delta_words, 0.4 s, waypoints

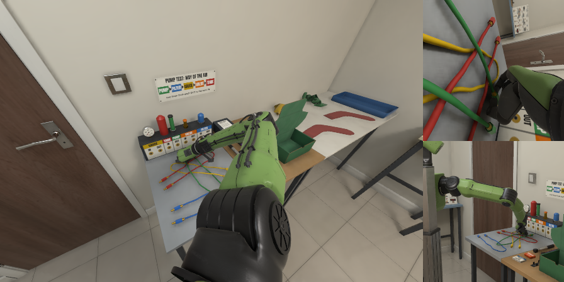R -165 609 568, -30 76 58, -88 0 -47, 1, tips 18 35 105, 20 58 107, 6 44 71, -10 40 63. Base. Head -69 40. Camera 613, 0 64 76, 100 0 0

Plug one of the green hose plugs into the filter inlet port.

R left 3 up 11 away 1 tipnear 2 ccw 4 close 1t500507497i500491496m500500495r500501495 B500500500
